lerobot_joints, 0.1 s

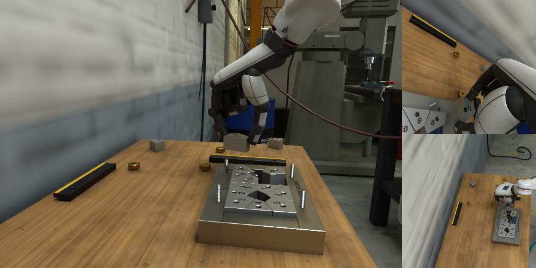R joints -7 -8 126 -57 47 46, 548 -39 110, -4 -18 -98, 90 -43 4, 28, tips 21 32 177, 22 100 178, 9 64 89, -15 60 80, -31 59 73. Torso joints 455. Base. Camera 520 618 243, 16 -97 -20, -99 -16 1
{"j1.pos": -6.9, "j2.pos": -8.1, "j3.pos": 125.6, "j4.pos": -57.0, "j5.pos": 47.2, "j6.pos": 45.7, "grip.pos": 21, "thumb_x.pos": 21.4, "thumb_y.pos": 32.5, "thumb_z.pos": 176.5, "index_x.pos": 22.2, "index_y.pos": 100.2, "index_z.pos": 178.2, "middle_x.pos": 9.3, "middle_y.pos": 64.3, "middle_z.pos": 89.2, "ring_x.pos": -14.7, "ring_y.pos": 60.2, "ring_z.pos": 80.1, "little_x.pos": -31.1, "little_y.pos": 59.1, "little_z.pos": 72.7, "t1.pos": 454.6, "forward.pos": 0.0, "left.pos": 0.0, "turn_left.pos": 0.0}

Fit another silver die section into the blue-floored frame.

{"j1.pos": -12.1, "j2.pos": -15.0, "j3.pos": 131.4, "j4.pos": -51.0, "j5.pos": 44.3, "j6.pos": 37.9, "grip.pos": 10, "thumb_x.pos": 23.2, "thumb_y.pos": 57.3, "thumb_z.pos": 170.5, "index_x.pos": 25.0, "index_y.pos": 75.4, "index_z.pos": 172.0, "middle_x.pos": 9.3, "middle_y.pos": 64.4, "middle_z.pos": 89.2, "ring_x.pos": -15.0, "ring_y.pos": 60.7, "ring_z.pos": 79.9, "little_x.pos": -30.4, "little_y.pos": 59.1, "little_z.pos": 72.6, "t1.pos": 454.7, "forward.pos": 0.0, "left.pos": 0.0, "turn_left.pos": 0.0}
